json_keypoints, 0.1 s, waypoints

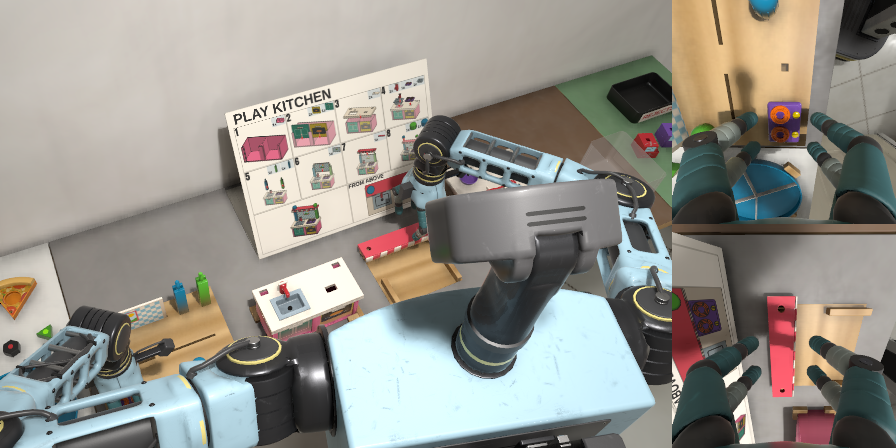R 521 -118 75, 0 0 -100, -96 -27 0, 51, tips 19 -34 131, 19 34 131, -19 34 131, -19 -34 131. L 244 436 53, 0 0 -100, -96 -27 0, 54, tips 18 35 131, 19 -35 131, -19 -35 131, -19 35 131. Base. Camera -221 255 1109, 58 -16 -80, -18 -98 7
{"right": {"points": [521.5, -118.3, 195.1, 555.4, -108.5, 74.9, 486.7, -128.1, 75.2], "thumb": [18.6, -33.7, 131.0], "index": [18.6, 33.9, 131.2], "middle": [-18.6, 34.0, 130.9], "ring": [-18.6, -34.1, 131.3]}, "left": {"points": [243.7, 436.4, 172.7, 208.5, 426.4, 52.7, 279.6, 446.4, 52.8], "thumb": [18.5, 35.0, 131.2], "index": [18.6, -34.9, 130.9], "middle": [-18.6, -34.7, 131.1], "ring": [-18.6, 34.7, 130.8]}, "base": [0.0, 0.0, 0.000]}

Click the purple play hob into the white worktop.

{"right": {"points": [522.0, -118.2, 194.6, 556.3, -108.9, 74.5, 486.9, -128.0, 74.8], "thumb": [18.6, -34.0, 131.1], "index": [18.6, 34.3, 131.3], "middle": [-18.6, 34.5, 130.7], "ring": [-18.6, -34.7, 131.5]}, "left": {"points": [243.5, 436.5, 159.6, 208.3, 426.4, 39.5, 279.6, 446.5, 39.7], "thumb": [18.5, 35.2, 131.2], "index": [18.6, -35.3, 130.9], "middle": [-18.6, -35.6, 131.1], "ring": [-18.6, 34.6, 130.8]}, "base": [0.7, -0.4, 0.000]}
